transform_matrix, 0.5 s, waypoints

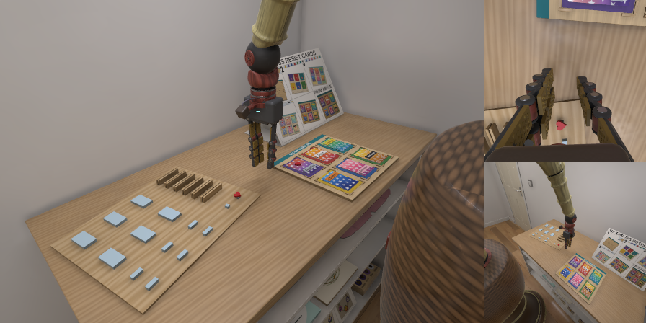R 588 -128 80, 1 0 -100, -100 -7 -1, 30. Base. Camera 118 435 489, 61 -62 -49, -73 -68 -5
matrix: 0.075 -0.997 0.010 0.588 -0.997 -0.075 -0.005 -0.128 0.006 -0.009 -1.000 0.080; gripper: 0.030
base: 0.000 0.000 0.000

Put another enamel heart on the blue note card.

matrix: 0.155 -0.988 0.011 0.592 -0.988 -0.155 -0.002 -0.023 0.004 -0.011 -1.000 0.061
